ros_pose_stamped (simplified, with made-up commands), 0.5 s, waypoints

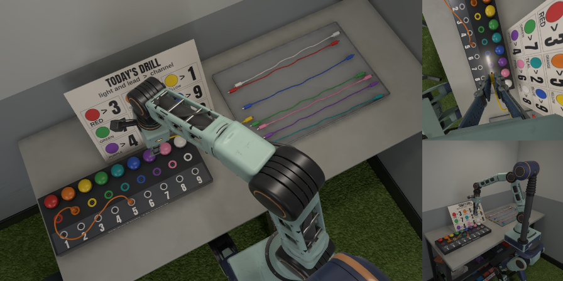R 459 217 233, 1 13 -99, 100 0 1, 11. Base. Camera 88 214 1178, 31 -15 -94, -45 -89 -1
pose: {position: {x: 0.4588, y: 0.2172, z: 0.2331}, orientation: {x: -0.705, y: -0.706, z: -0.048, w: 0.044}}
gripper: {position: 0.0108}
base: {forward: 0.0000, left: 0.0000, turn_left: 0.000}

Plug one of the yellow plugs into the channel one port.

pose: {position: {x: 0.4253, y: 0.3397, z: 0.2608}, orientation: {x: -0.567, y: -0.807, z: 0.092, w: -0.138}}
gripper: {position: 0.0009}
